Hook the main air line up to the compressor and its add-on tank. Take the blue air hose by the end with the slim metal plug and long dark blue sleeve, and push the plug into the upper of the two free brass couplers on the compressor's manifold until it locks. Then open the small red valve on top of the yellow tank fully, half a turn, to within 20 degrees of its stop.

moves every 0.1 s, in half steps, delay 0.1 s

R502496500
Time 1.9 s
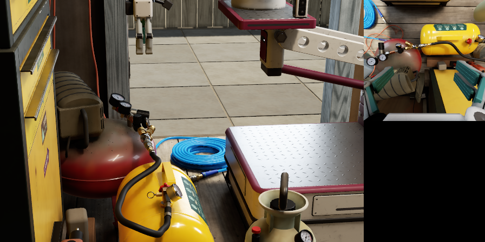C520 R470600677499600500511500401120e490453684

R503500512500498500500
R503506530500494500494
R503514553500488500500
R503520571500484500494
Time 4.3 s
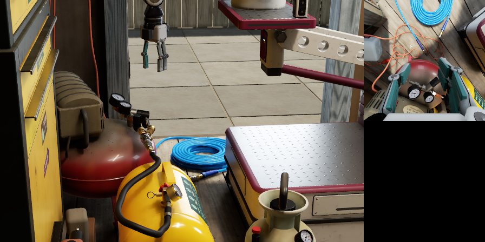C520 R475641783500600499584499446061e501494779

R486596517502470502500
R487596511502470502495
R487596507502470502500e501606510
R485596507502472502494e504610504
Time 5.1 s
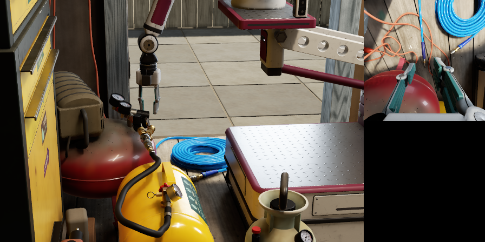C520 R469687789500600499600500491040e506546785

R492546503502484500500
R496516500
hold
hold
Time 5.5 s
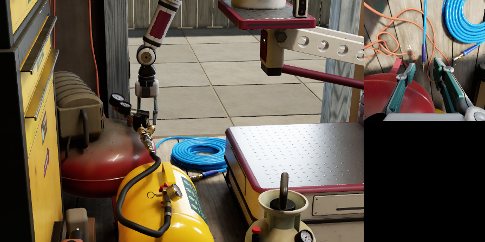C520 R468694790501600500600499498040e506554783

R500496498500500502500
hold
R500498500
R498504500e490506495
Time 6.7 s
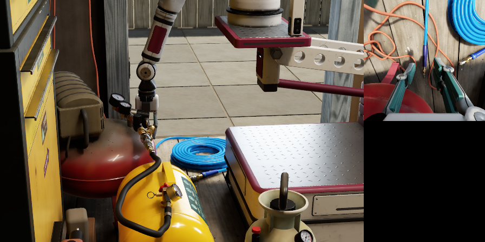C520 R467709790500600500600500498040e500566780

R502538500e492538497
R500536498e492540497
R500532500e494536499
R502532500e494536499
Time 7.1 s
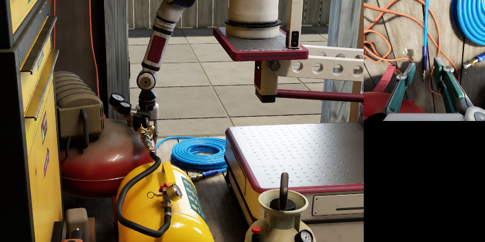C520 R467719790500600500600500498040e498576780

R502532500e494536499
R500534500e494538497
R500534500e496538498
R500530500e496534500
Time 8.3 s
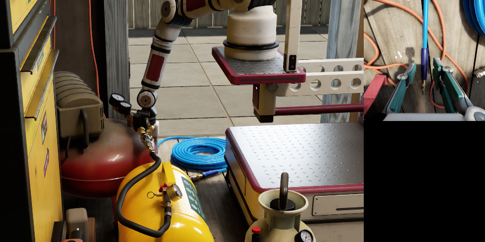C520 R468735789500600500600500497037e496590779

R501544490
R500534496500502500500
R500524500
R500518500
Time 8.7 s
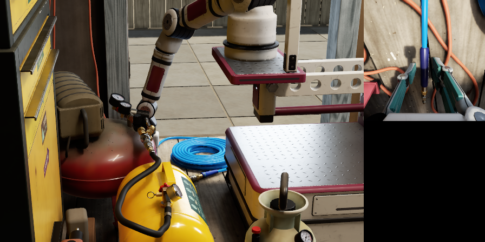C520 R468745787500600500600499495037e497601775

R500512500
R500508502
hold
hold
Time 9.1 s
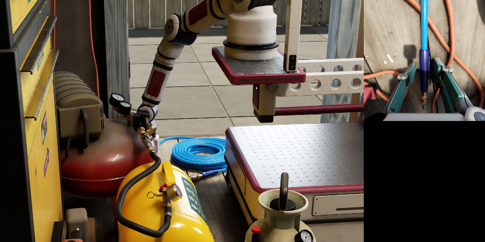C520 R468748787500600500600500495037e499606773

hold
R500496500500500500463
hold
hold
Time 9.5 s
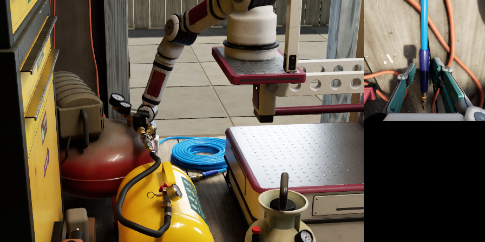C520 R468748787500600500600500495031e499606773

hold
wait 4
R500494498
hold
R500494500
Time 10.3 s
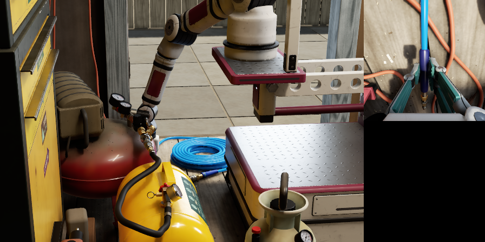C520 R468748787500600500600500495018e499606773

hold
hold
R502476504
R508454505
R516434502502500500500
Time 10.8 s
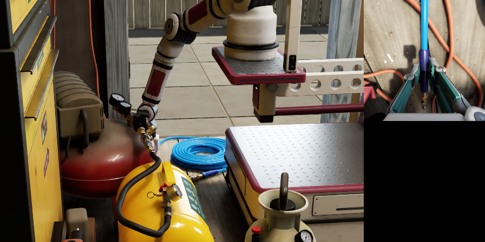C520 R468746787500600500600500495018e498603774

R525424492502502500500
R536416479502502500500
R545414466502504500500
R548414462504506498500
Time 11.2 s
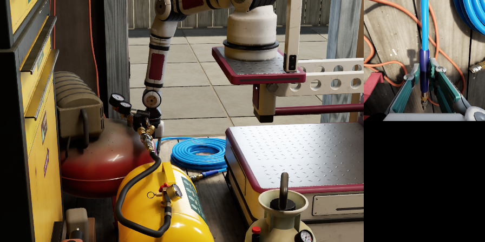C520 R474728784499600502600501494018e484578773

R550414463504506498500
R550414463504506500500
R546416462506506501500
R536414457506506499500
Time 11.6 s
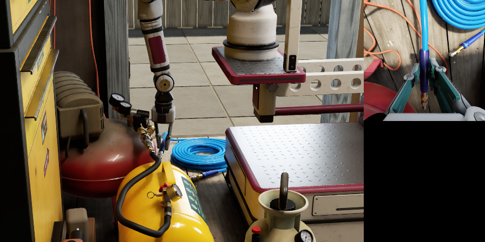C520 R483712777498600505599502490018e473565761

R526412454508506499500
R515412453508508501500
R507412452508510503500
R505410450510510501500
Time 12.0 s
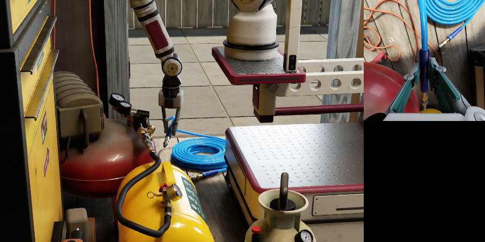C520 R489693767498599510599504485018e463550745

R505410448510510501500
R505412450510510501500e497424423
R503412450510508501500e505420422
R497418445508508501500e510426413
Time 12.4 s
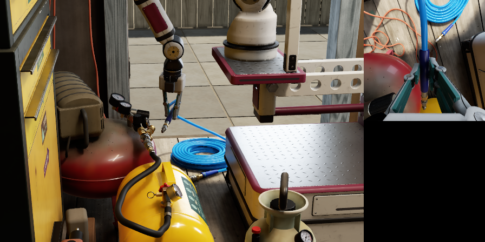C520 R490671755497598519597508477018e461529723

R491432443508508503500e511434409
R485460446e507460422
R480484456502502500500
R481498466
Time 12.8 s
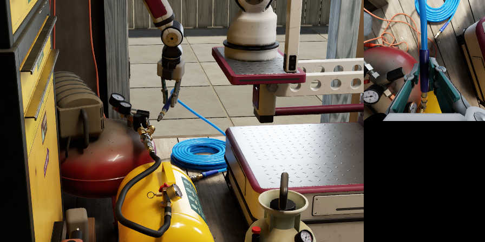C520 R488660744496597523596511473018e463520709

R484502476
R491500487
hold
hold
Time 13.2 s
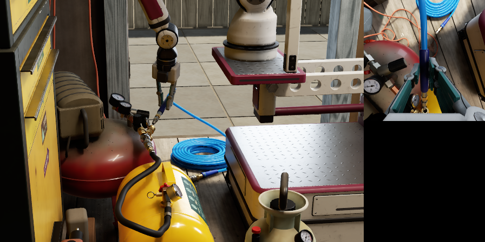C520 R485660739496597523596510473018e463519703

hold
hold
hold
R502498502
hold
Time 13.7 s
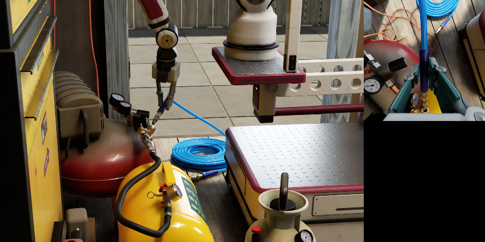C520 R485660739496597523596510473018e463519703

hold
hold
R501500494
R499504488
R499504488
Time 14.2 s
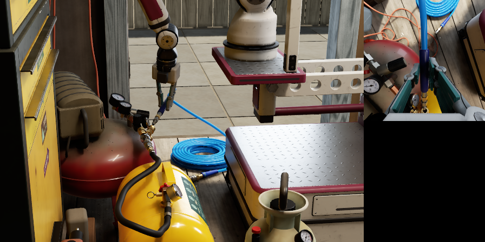C520 R485661738496597523596510473018e463520703

R499502492
R501498494
hold
R502496500
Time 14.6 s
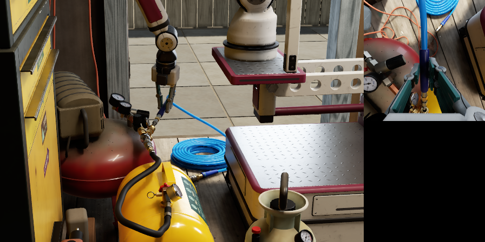C520 R484662737496597523596510473018e462521701

hold
hold
R500496498
R500498496
R499500494
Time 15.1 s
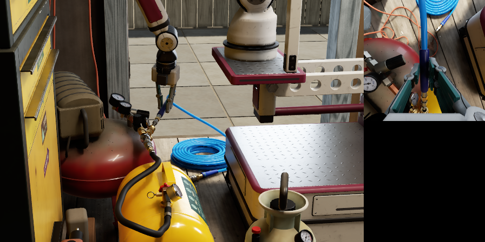C520 R484662736496597523596510473018e462521701

R499502492
R499502490
R497500490
R497498490
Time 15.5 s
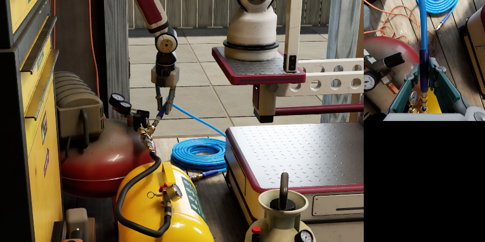C520 R484663734496597523596510472018e462522698

R497498490502500498500
R497498490
R497498490
R497498490
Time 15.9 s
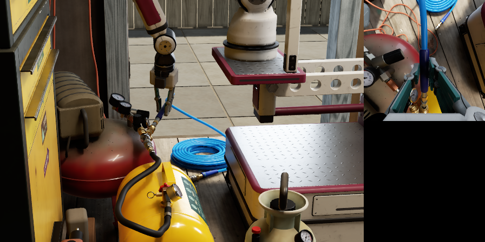C520 R483664732497597523596510473018e462522695

R499498492
R499498492
R499498492
R500496500
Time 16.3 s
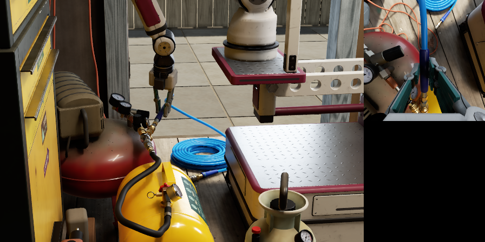C520 R483664731497597523596510472018e462523694

hold
hold
hold
hold
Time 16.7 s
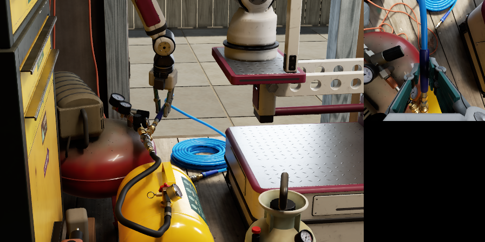C520 R483664731497597523596510473018e462523693

hold
R500498500500500502500
R502504500495500506500
R504512500491500511500
R504520502488500517500
R504524502484498523500
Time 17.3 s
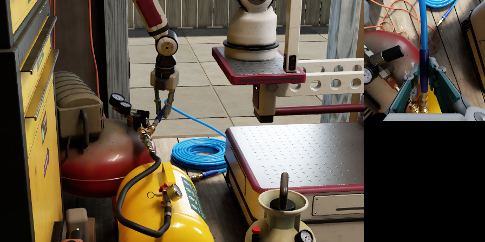C520 R483665731492598520595513472018e461525699

R500526502482498524500
R498528502482496522500
R496526500484496521500
R496522498486496521516
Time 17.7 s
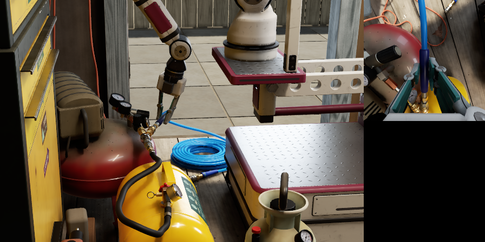C520 R483672732473596505592527471018e458538723

R496512496493498513500
hold
hold
R502496504500500498500
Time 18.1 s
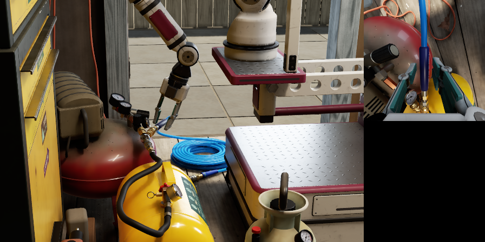C520 R483675732466594500590533471034e458543727

R505500515499500494500
R507504527497498488500
R509508537494498483500
R510510543494498479500
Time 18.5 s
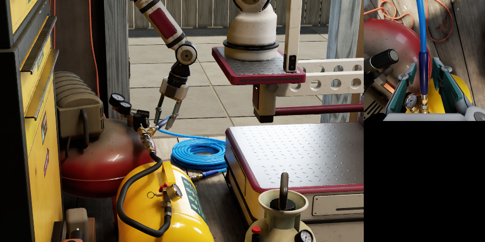C520 R484676735471596499592528471034e459541729

R510508541496498482500
R507504531495498485500
R504502522497498490500
R503500514499500494500
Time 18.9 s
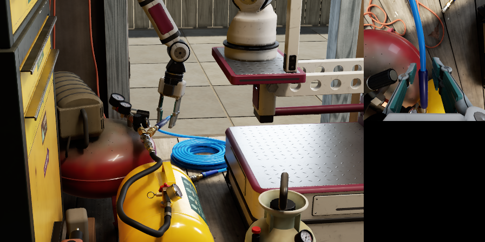C520 R486678743484598494595514472034e463537738

R503498506
R502498502500500498500
hold
R500496500
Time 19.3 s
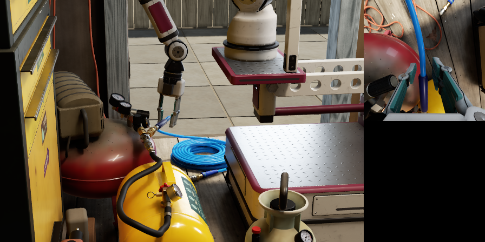C520 R486679746487599493595511472034e465536741

R500496500500500500466
hold
hold
hold
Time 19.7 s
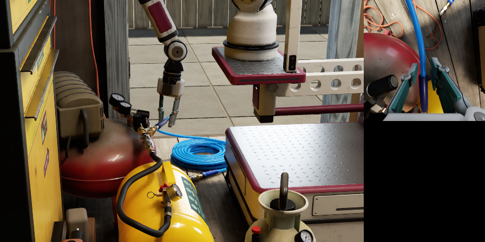C520 R486679746487599493595510472017e465536741

hold
hold
hold
hold
hold
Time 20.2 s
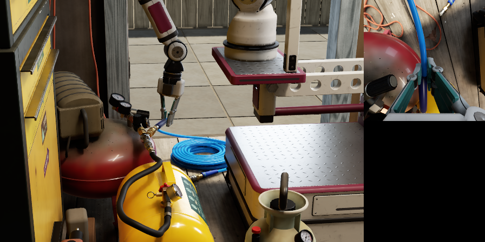C520 R486679745488599493596510473010e464536740

hold
R500494500
R504482500508506499500
R506476501514506497500
R502484498
hold
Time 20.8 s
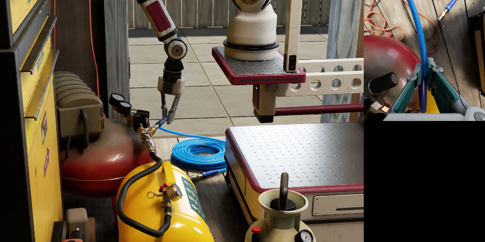C520 R487676746489599500595511472010e462535733

R500496500
R500496500500500500500
R502494498502500500500
R504486496506504499500
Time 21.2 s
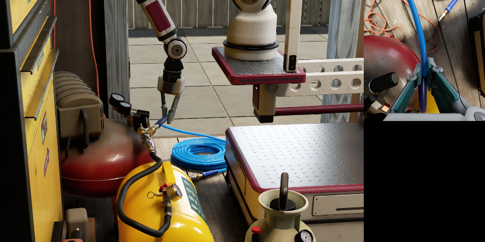C520 R487676745489599501596511473009e462535732

R505478494510506497500
R504476496513506495500
R505476492513504495500
R501478486508504497500
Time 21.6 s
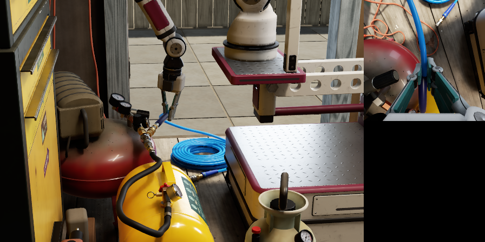C520 R488672745492599510595510471009e460532720

R496476482508502499500
R492466479512500497500
R488458477518498496500
R486454477521496494500
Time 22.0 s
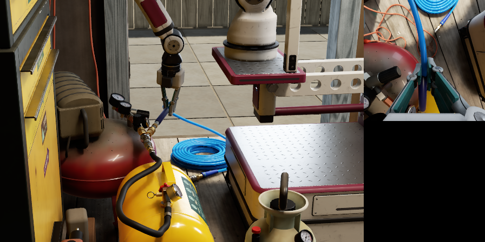C520 R488666743495598519595510472010e459529710

R482458476518494496500
R482466476514494497500
R484476478508494499500
R488488481
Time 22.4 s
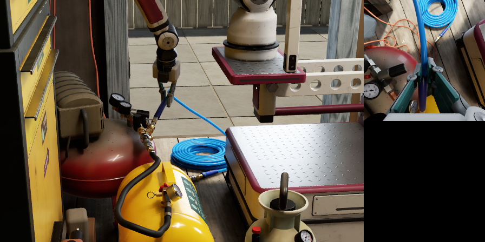C520 R486658742500594533597509476010e462523688

R489502469
R484514434491498505500
R482516418489498505500
R502496502500500500500
